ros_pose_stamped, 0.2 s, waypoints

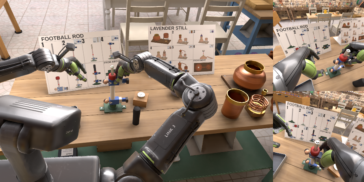R 573 -197 964, 0 44 -90, 100 5 2, 11, tips 16 30 124, 15 65 126, 7 45 63, -10 43 56, -22 42 51. L 561 -60 1000, 3 -59 -81, -100 -8 2, 25, tips 15 -19 124, 15 -75 125, 6 -44 74, -10 -40 66, -22 -39 60. Base. Camera -266 -178 1609, 76 -11 -65, -9 -99 6
right_pose: {position: {x: 0.5730, y: -0.1966, z: 0.9639}, orientation: {x: -0.670, y: -0.707, z: -0.163, w: 0.156}}
right_gripper: {position: 0.0105}
right_thumb: {thumb_x: 0.0155, thumb_y: 0.0297, thumb_z: 0.1240}
right_index: {index_x: 0.0155, index_y: 0.0653, index_z: 0.1259}
right_middle: {middle_x: 0.0068, middle_y: 0.0452, middle_z: 0.0631}
right_ring: {ring_x: -0.0100, ring_y: 0.0430, ring_z: 0.0556}
right_little: {little_x: -0.0216, little_y: 0.0418, little_z: 0.0510}
left_pose: {position: {x: 0.5610, y: -0.0596, z: 0.9997}, orientation: {x: 0.700, y: -0.643, z: 0.222, w: 0.218}}
left_gripper: {position: 0.0254}
left_thumb: {thumb_x: 0.0150, thumb_y: -0.0189, thumb_z: 0.1241}
left_index: {index_x: 0.0151, index_y: -0.0748, index_z: 0.1251}
left_middle: {middle_x: 0.0061, middle_y: -0.0438, middle_z: 0.0744}
left_ring: {ring_x: -0.0103, ring_y: -0.0399, ring_z: 0.0661}
left_little: {little_x: -0.0216, little_y: -0.0387, little_z: 0.0599}
base: {forward: 0.0000, left: 0.0000, turn_left: 0.000}

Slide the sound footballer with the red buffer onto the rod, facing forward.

right_pose: {position: {x: 0.5724, y: -0.1957, z: 0.9638}, orientation: {x: -0.670, y: -0.707, z: -0.163, w: 0.156}}
right_gripper: {position: 0.0151}
right_thumb: {thumb_x: 0.0155, thumb_y: 0.0258, thumb_z: 0.1240}
right_index: {index_x: 0.0155, index_y: 0.0689, index_z: 0.1259}
right_middle: {middle_x: 0.0068, middle_y: 0.0452, middle_z: 0.0630}
right_ring: {ring_x: -0.0101, ring_y: 0.0433, ring_z: 0.0554}
right_little: {little_x: -0.0210, little_y: 0.0415, little_z: 0.0511}
left_pose: {position: {x: 0.5610, y: -0.0596, z: 0.9998}, orientation: {x: 0.700, y: -0.643, z: 0.222, w: 0.218}}
left_thumb: {thumb_x: 0.0151, thumb_y: -0.0184, thumb_z: 0.1242}
left_index: {index_x: 0.0150, index_y: -0.0749, index_z: 0.1251}
left_middle: {middle_x: 0.0057, middle_y: -0.0435, middle_z: 0.0742}
left_ring: {ring_x: -0.0103, ring_y: -0.0399, ring_z: 0.0660}
left_little: {little_x: -0.0214, little_y: -0.0386, little_z: 0.0600}
base: {forward: 0.0000, left: -0.0001, turn_left: 0.000}
